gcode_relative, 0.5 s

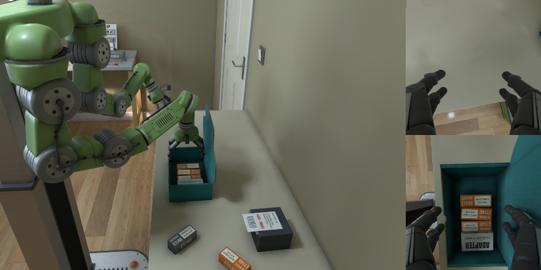R 417 133 926, 0 21 -98, 100 2 0, 116, tips 19 -66 147, 18 65 146, -18 66 147, -18 -66 146. L 342 553 905, 49 -9 -86, -17 -99 1, 104, tips 18 61 147, 18 -60 147, -18 -60 146, -18 60 147. Base. Camera 379 -878 1604, 9 86 -50, 100 -9 2

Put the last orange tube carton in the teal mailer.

T1 G91 G1 X-27.9 Y-123.7 Z5.9 A-8.8 B1.1 C4.6 S115.7
T2 G91 G1 X0.0 Y-0.3 Z0.2 A0.0 B0.0 C0.0 S104.8
